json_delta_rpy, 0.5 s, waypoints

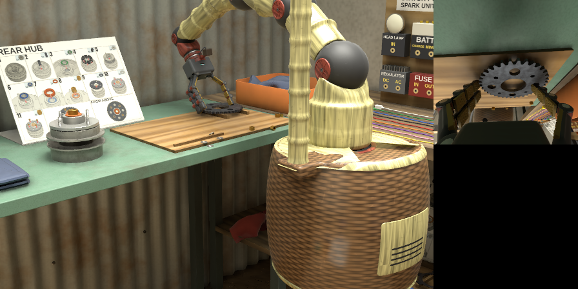R 656 -65 873, -61 -6 -79, 10 -99 0, 119. Base. Camera -975 1071 1306, 79 -55 -27, -57 -82 -1

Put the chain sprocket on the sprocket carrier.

{"arm": {"position": {"x": 2.2, "y": -1.4, "z": 0.3}, "rotation": {"roll": 0.0, "pitch": 0.2, "yaw": -0.1}, "grip": 0.75}}
